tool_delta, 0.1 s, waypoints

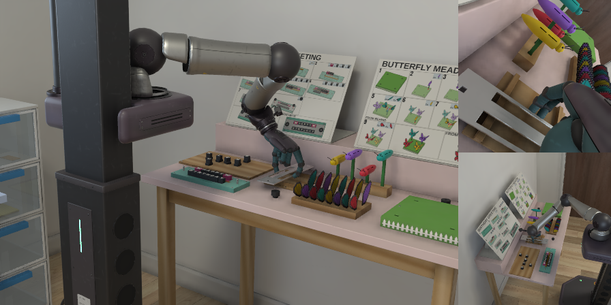R 189 560 1795, 3 100 -2, 81 -3 -59, 55, tips 15 10 124, 23 80 125, 6 80 125, -10 41 57, -21 40 52. Base. Camera 589, 0 27 96, 100 -2 0

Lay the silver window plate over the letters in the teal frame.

R500501480501500500485t500508500i500496499m500496499r500500500l500500500 B500500500
